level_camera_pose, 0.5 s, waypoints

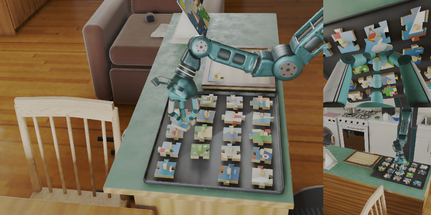R 11 803 1086, -1 100 1, 81 0 59, 8, tips 0 -13 152, 11 6 152, -10 6 152. Base. Camera 879, -4 57 82, 100 7 0
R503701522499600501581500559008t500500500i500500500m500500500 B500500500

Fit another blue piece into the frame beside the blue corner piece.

R511701569499600501599501513000t500505497i493495495m506497497
